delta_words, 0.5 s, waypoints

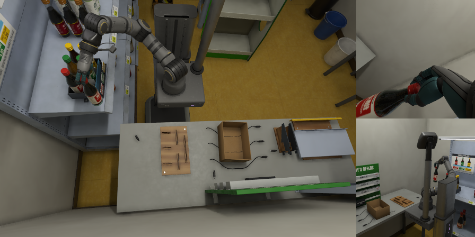R -310 694 410, -31 91 -28, -16 -34 -92, 23, tips 14 20 106, 18 55 106, 3 56 107. Base. Camera 1098, 9 93 35, 100 -9 0

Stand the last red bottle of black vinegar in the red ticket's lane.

R left 57 down 8 away 91 tipleft 1 close 15t500519495i499489497m501491497 B500500500
